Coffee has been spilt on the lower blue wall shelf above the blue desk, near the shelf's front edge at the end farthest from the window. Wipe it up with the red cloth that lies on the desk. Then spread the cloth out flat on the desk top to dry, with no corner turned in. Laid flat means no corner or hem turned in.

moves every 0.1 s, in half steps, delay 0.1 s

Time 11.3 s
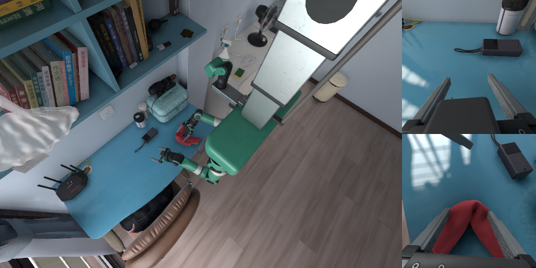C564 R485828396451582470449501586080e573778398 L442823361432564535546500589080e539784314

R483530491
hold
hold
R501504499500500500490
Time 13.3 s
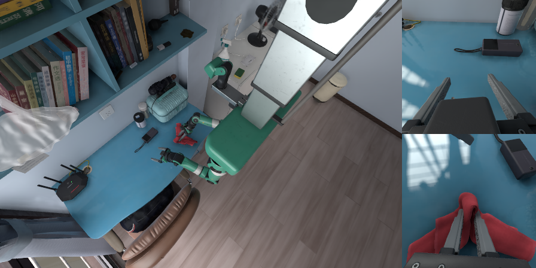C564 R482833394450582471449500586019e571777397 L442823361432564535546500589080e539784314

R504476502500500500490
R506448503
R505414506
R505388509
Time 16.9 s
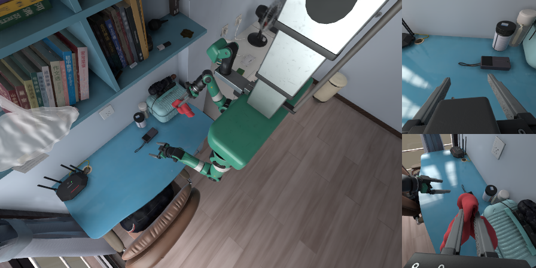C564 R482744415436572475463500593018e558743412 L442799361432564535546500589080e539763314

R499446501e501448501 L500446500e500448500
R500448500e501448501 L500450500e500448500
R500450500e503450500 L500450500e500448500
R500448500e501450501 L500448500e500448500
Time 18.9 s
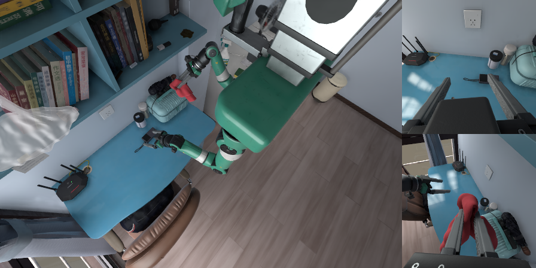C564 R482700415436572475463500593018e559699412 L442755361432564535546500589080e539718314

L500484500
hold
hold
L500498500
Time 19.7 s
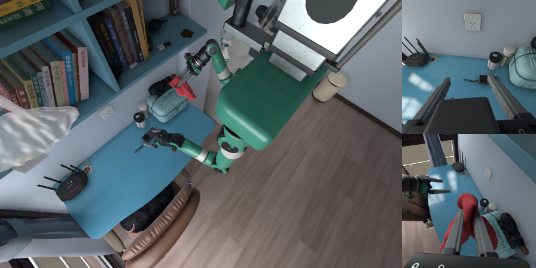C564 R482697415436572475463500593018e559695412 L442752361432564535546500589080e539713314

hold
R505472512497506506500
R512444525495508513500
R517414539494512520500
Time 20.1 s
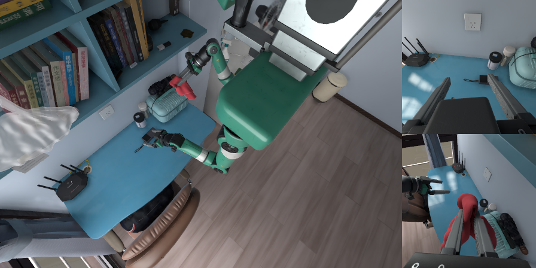C564 R483695416434571475465500594018e559695412 L442752361432564535546500589080e539713314

R521396549492514524500
R524384552492516527500
R526378555490516528500
R526378555492516529500
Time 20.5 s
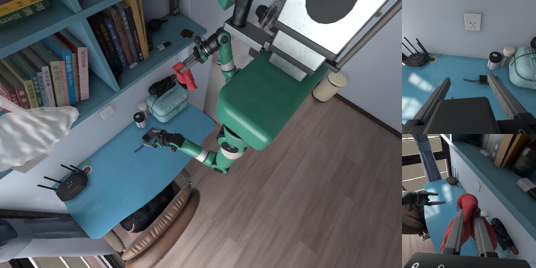C564 R487677424423560478472499596018e560691419 L442752361432564535546500589080e539713314

R526380558492518527500
R527388568493520525500
R530398579494522520500
R532420599495526513500
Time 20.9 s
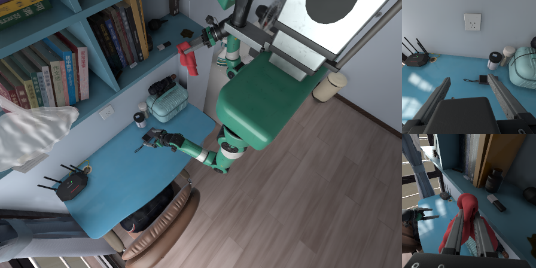C564 R491657434413546484482500598018e560685430 L442752361432564535546500589080e539713314

R531440613498530504500
R531462624500532497500
R528480630499532490500
R514502629498530480500
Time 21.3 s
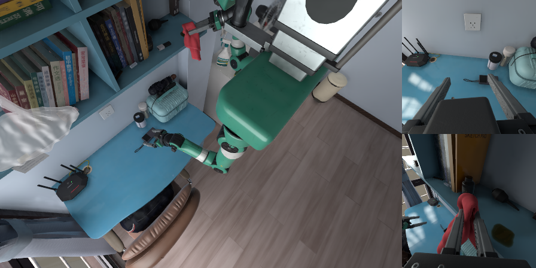C564 R497647454410544498498501600018e564677440 L442752361432564535546500589080e539713314

R494522623498526472500
R475542605499518463500
R466558584499512463500
R471568554500508470500
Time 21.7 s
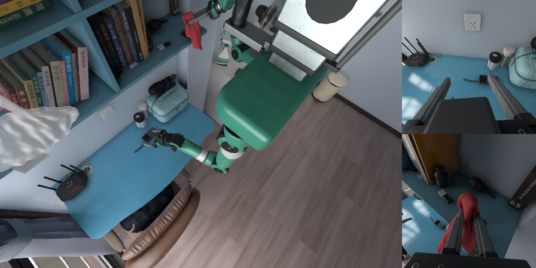C564 R495651474419558507510502599018e564667446 L442752361432564535546500589080e539713314

R481574529499506482500
R491570511
R496562504
R499540501501500499500
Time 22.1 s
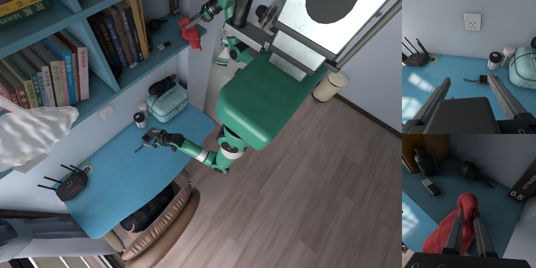C564 R492663479426567509513501599018e561666445 L442752361432564535546500589080e539713314

hold
R501510499
hold
hold
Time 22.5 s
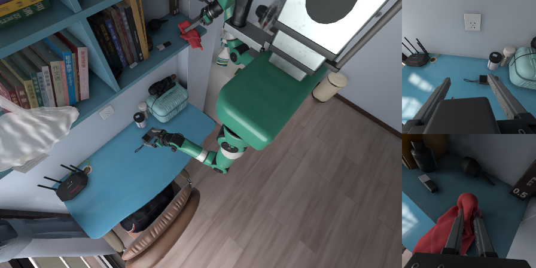C564 R492665480426566509512500599018e562669444 L442752361432564535546500589080e539713314

hold
R499508501
R490508507500504497500
R480508508499504496500
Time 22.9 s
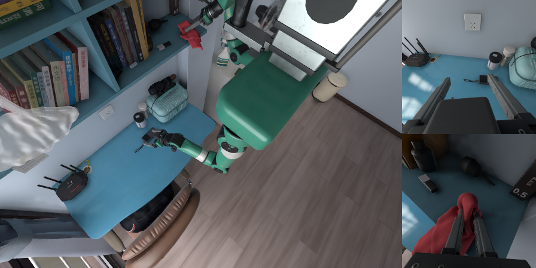C564 R492666480426566509512500599018e562669444 L442752361432564535546500589080e539713314

R468506497
R465504483
R480504467
R504504458
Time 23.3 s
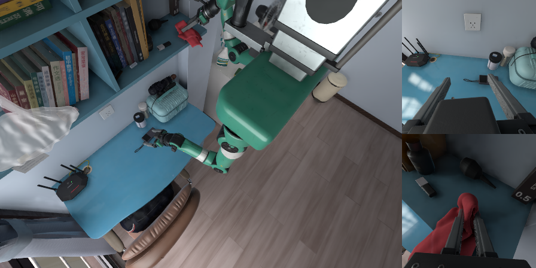C564 R487666479427568510513500599018e559667443 L442752361432564535546500589080e539713314

R528504460
R542506472
R550506492
R549506512
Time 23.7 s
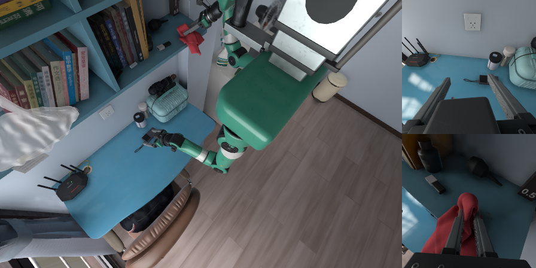C564 R491666473426567510513500599018e560672441 L442752361432564535546500589080e539713314

R543506531
R528506545
R508506553
R490506551
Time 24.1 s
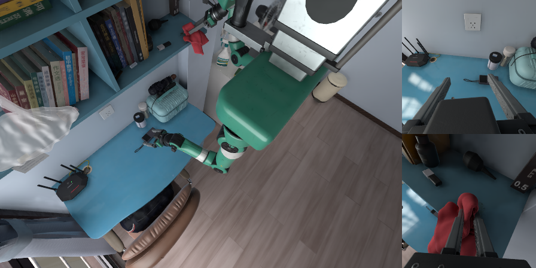C564 R498666478426567509513501599018e564672444 L442752361432564535546500589080e539713314

R470506541
R457506527
R449506507
R448506485
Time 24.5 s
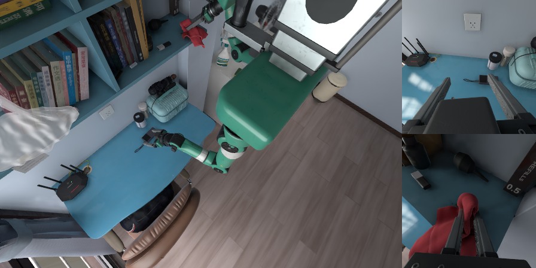C564 R493667485427568509513501599018e564667446 L442752361432564535546500589080e539713314

R457506466
R472506452
R491506446
R510506447
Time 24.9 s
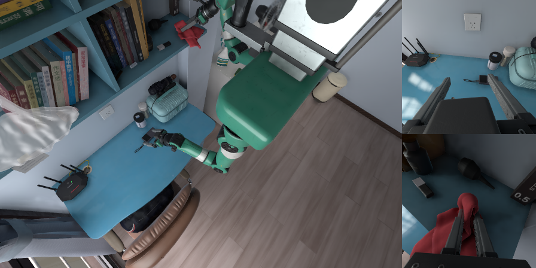C564 R487667480427567510513499599018e559667443 L442752361432564535546500589080e539713314

R530508456
R544508470
R553508492
R552508512
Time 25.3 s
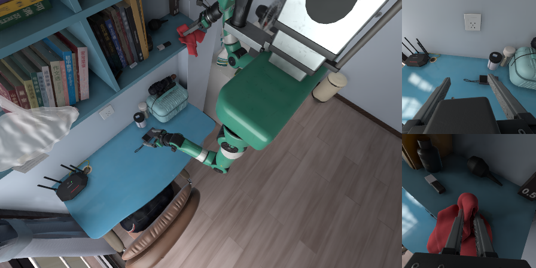C564 R491667474426566510513500599018e560672440 L442752361432564535546500589080e539713314

R543508531
R527508543
R509508551
R490508551
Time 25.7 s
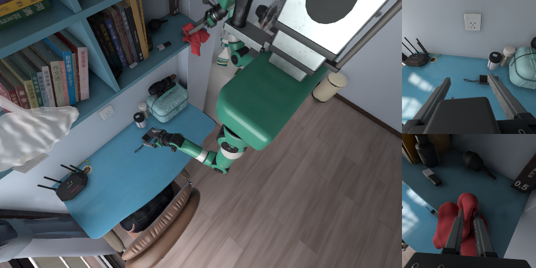C564 R497667478426567509513501599018e564673444 L442752361432564535546500589080e539713314

R470506541
R457506527
R449506507
R450506487
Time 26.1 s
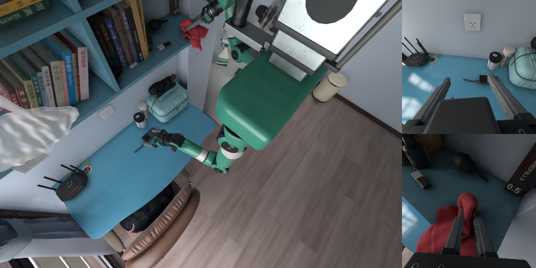C564 R493667485427568509513500599018e564668446 L442752361432564535546500589080e539713314

R457506466
R472506452
R491508446
R510508455
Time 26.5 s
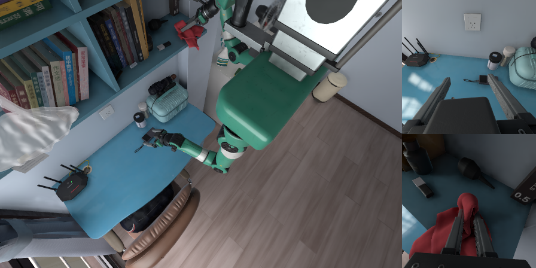C564 R487667480427567510513499599018e559667443 L442752361432564535546500589080e539713314

R529508487
R536508513
R530508521
hold
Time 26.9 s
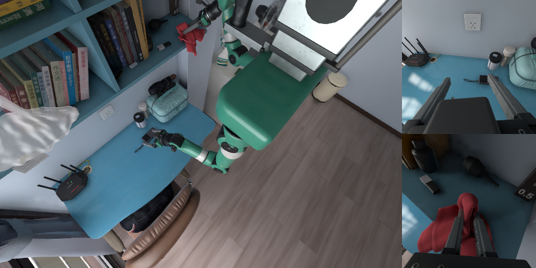C564 R490667478426567510513500599018e560670442 L442752361432564535546500589080e539713314

hold
hold
hold
hold
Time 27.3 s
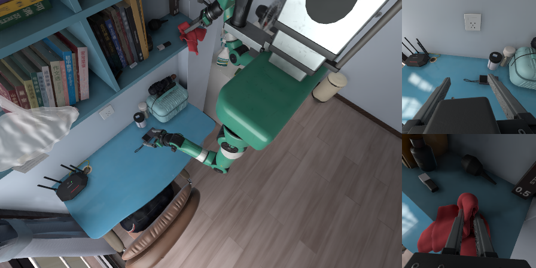C564 R492667479426567509513500599018e562670443 L442752361432564535546500589080e539713314

hold
R504478502501502501500
R506448500501502507500
R512416481502500517500
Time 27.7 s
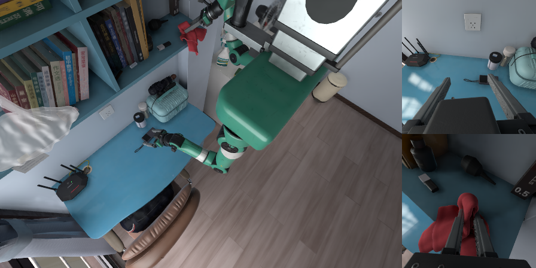C564 R492665479426566510513500599018e562670443 L442752361432564535546500589080e539713314

R517404454503496527500
R523420419503490533500
R522448392502484534500
R513482373500478530500
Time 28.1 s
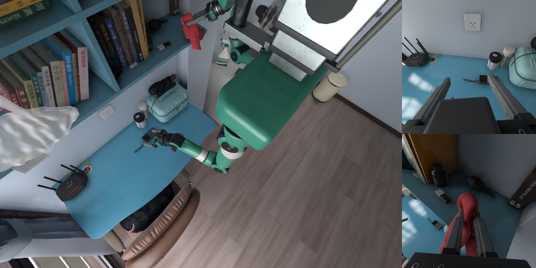C564 R495651470416554509510500599018e563669445 L442752361432564535546500589080e539713314

R499506364499472523500
R487526362498468515500
R478538365498466510500
R475558373499466501500
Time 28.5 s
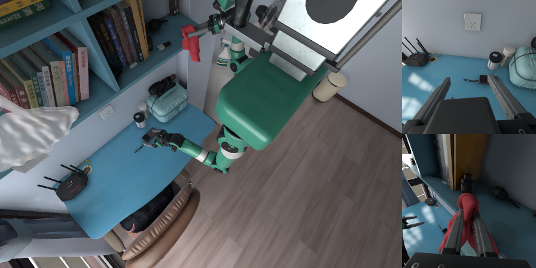C564 R495651448410543496496500600018e564680438 L442752361432564535546500589080e539713314

R477576385500466494500
R478596403502468487500
R480610417505472482500
R480620428506474478500
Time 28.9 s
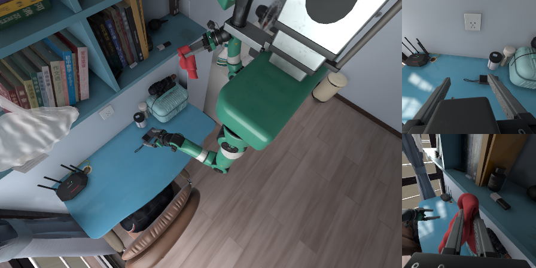C564 R491665429413546480478500598017e563689427 L442752361432564535546500589080e539713314

R483624434508476476500 L504498502501502501497
R484626441507476475500 L512494508504508504500
R486626447509476475500 L525488512507514507491
R489612461509478478500 L540482520511524512500
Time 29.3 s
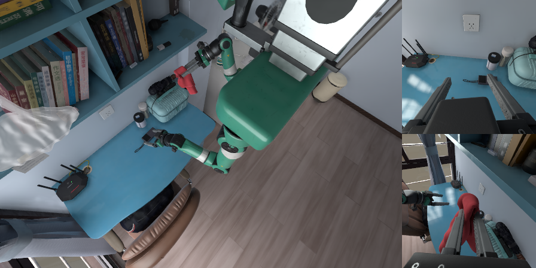C564 R488686418424558471465500594017e565696417 L444751362432563537548500588071e540713313

R492596474509480481500 L553474527515532513493
R496580487506484483500 L562470532518538516500
R499568493506486486500 L565466535519538518494
R499562496508486488500 L568466535519538521500
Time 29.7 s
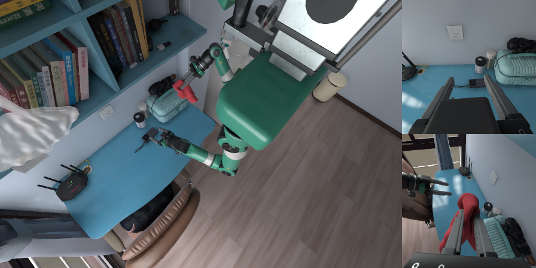C564 R486703414435568467455501589017e566699412 L453747366436554555564497577058e547712310

R499560496508486488500 L568466535519538521495
R499558496508486488500 L567466534519538521500
R500556497508488488500 L564466531519538518497
R499548499506490489500 L554470526516532515500
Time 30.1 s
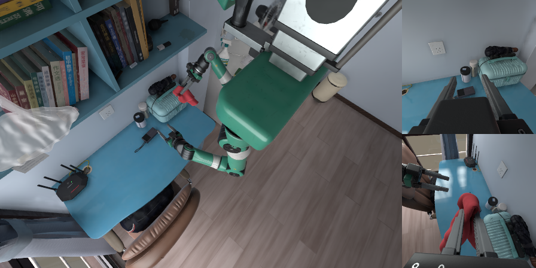C564 R486713413442574465448501586017e565699411 L464742372445540573579498561050e555711309

R499536499505492493500 L543476520512526513500
R500522500 L526486514508516509500
R501510499501496499500 L514494506
hold
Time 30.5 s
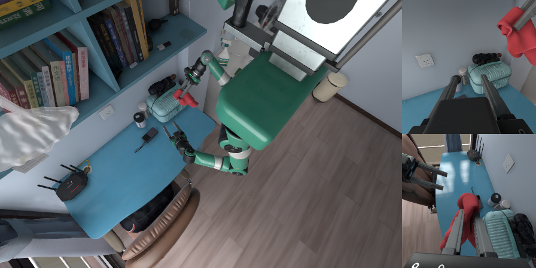C564 R486719413447577465445501584017e565699410 L471738375453531583587500549050e558710310

R500500500
hold
hold
R500500500500496500500
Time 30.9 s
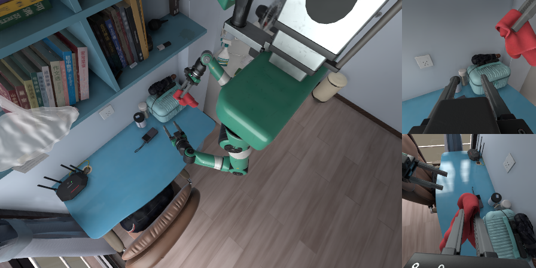C564 R486720413447577465445501584017e565699410 L472738375454531583587500549050e559710310

hold
hold
hold
hold
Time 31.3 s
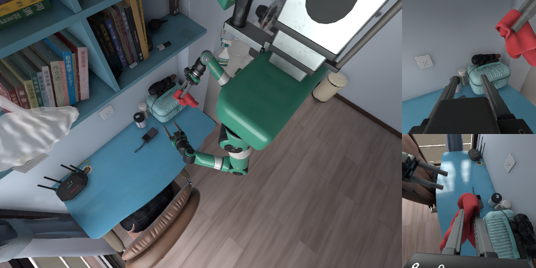C564 R486720413447577464444501583017e565699410 L472738375454531583587500549050e558710310

hold
hold
hold
hold
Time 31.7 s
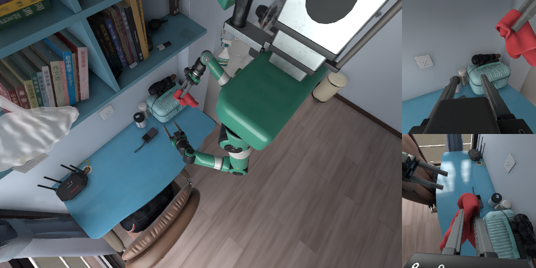C564 R486720413447577464444501583017e565699410 L472738375454531583587500549050e558710310

L500502500
R500506500e500508500 L500508500e500506500
R500516500e500516500 L500518500e500516500
R500528500e500528500 L500528500e500528500
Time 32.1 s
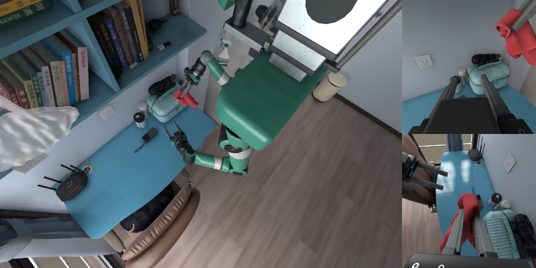C564 R486720413447577464444501583017e565699410 L472739375454531583587500549050e558710310

R501538499e500538500 L500538500e500538500
R501548499e501548499 L500546500e500546500
R500556500e501552499 L500556500e499552501
R500562500e503556497 L500562500e497554500
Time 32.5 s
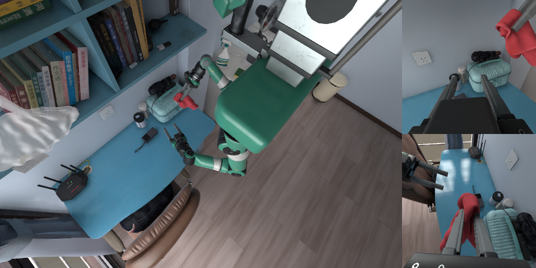C564 R486727413447577464444501583017e565705410 L472745375454531583587500549050e558716310

R500562500e501556499 L500562500e499554501
R500560500e501556499 L500560500e499554501
R500556500e500554500 L500556500e500554500
R500554500e500554500 L500554500e500554500
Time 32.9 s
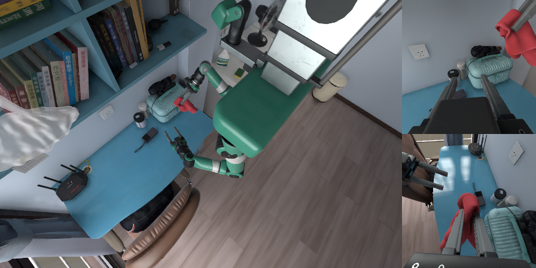C564 R486738413447577464444501583017e565715410 L472756375454531583587500549050e558725310

R501554499e500554500 L500554500e500554500
R501554499e500554500 L500554500e500554500
R500552500e500554500 L500552500e500554500
R500552500e500554500 L500552500e500554500
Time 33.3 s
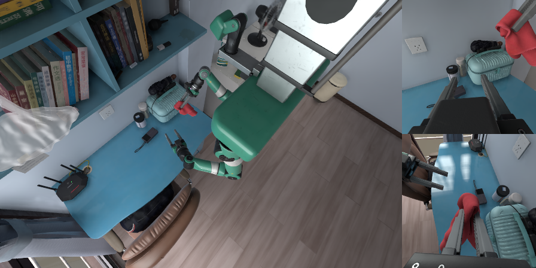C564 R486747413447577464444501583017e565724410 L472766375454531583587500549050e558735310

R500550500e499552501 L500552500e500554500
R500552500e500554500 L500554500e500554500
R500554500e500554500 L500556500e500554500
R500554500e500554500 L500554500e500554500
